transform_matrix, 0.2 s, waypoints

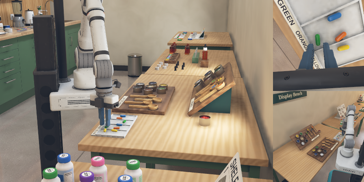R 124 -486 31, 0 0 -100, 78 -62 0, 18. Base. Camera 58 -1883 541, 13 96 -26, 99 -14 -1
matrix: 0.624 0.782 0.004 0.124 0.782 -0.624 0.004 -0.486 0.005 0.000 -1.000 0.031; gripper: 0.018
base: 0.000 0.000 0.000

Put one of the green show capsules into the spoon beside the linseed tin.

matrix: 0.625 0.781 0.003 0.123 0.781 -0.625 0.002 -0.487 0.004 0.001 -1.000 0.021
